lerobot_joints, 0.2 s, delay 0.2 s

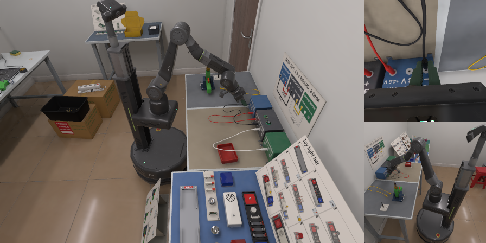R joints -1 34 86 15 28 -24, 663 -27 851, 55 13 -82, -23 97 0, 10. Torso joints 304. Base. Camera 562 -1129 1699, -21 70 -68, 97 23 -6
{"j1.pos": -0.8, "j2.pos": 33.6, "j3.pos": 85.6, "j4.pos": 15.3, "j5.pos": 27.7, "j6.pos": -24.0, "grip.pos": 9, "t1.pos": 303.8, "forward.pos": 0.0, "left.pos": 0.0, "turn_left.pos": 0.0}

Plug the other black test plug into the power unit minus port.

{"j1.pos": -1.1, "j2.pos": 34.5, "j3.pos": 84.4, "j4.pos": 14.8, "j5.pos": 27.5, "j6.pos": -23.4, "grip.pos": 0, "t1.pos": 303.8, "forward.pos": 0.0, "left.pos": 0.0, "turn_left.pos": 0.0}
